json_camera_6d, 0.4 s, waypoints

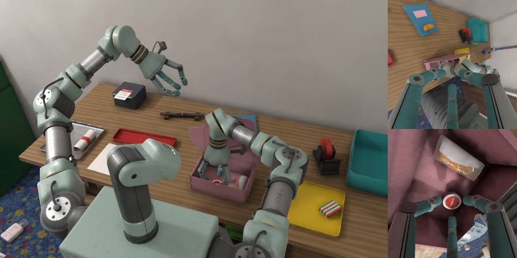R 81 179 1299, 0 85 53, -38 49 -78, 48, tips 0 -32 146, 28 16 146, -28 16 147. L -49 -139 1193, 73 57 38, 68 -60 -42, 30, tips 0 23 147, 20 -12 147, -20 -11 146. Base. Camera 1017, -5 -77 -64
{"right": {"position": [0.081, 0.179, 1.299], "rotation": [0.925, 0.203, -0.322, -0.380, 0.494, -0.782], "gripper": 0.048, "thumb": [0.000, -0.032, 0.146], "index": [0.028, 0.016, 0.146], "middle": [-0.028, 0.016, 0.147]}, "left": {"position": [-0.049, -0.139, 1.193], "rotation": [0.016, -0.565, 0.825, 0.681, -0.598, -0.423], "gripper": 0.030, "thumb": [0.000, 0.023, 0.147], "index": [0.020, -0.012, 0.147], "middle": [-0.020, -0.011, 0.146]}, "base": [0.000, 0.000, 0.000]}

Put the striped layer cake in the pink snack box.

{"right": {"position": [0.103, 0.138, 1.247], "rotation": [0.982, 0.085, -0.167, -0.186, 0.534, -0.824], "gripper": 0.048, "thumb": [0.000, -0.032, 0.146], "index": [0.028, 0.016, 0.146], "middle": [-0.027, 0.016, 0.146]}, "left": {"position": [-0.049, -0.139, 1.193], "rotation": [0.016, -0.566, 0.824, 0.682, -0.597, -0.423], "gripper": 0.030, "thumb": [0.000, 0.024, 0.146], "index": [0.020, -0.011, 0.146], "middle": [-0.020, -0.011, 0.146]}, "base": [0.000, 0.000, 0.000]}
